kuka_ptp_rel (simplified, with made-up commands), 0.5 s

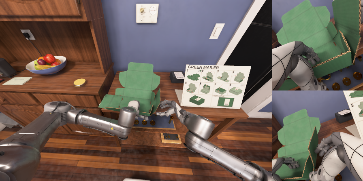R joints 13 50 -44 139 2 -53 115, 535 -112 890, 26 79 -56, 95 -31 0, 53, tips 13 16 134, 25 85 135, 7 85 135, -11 86 131. L joints 54 38 -86 126 3 -90 106, 563 25 811, 23 -13 -96, -97 -2 -23, 62, tips 12 -12 134, 25 -90 136, 6 -90 135, -11 -90 131. Torso joints 658. Base. Camera 158 5 1366, 75 5 -66, 7 -100 0

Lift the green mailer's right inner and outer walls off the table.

R: PTP_REL {A1 9.22, A2 -6.36, A3 -4.91, A4 -1.99, A5 2.46, A6 -8.61, A7 -1.69}
R: SET_index({index_x 1.2, index_y 0.7, index_z -0.1})
L: PTP_REL {A1 0.00, A2 -0.02, A3 -0.02, A4 0.15, A5 -0.07, A6 -0.18, A7 0.03}
L: GRIP(67.0)
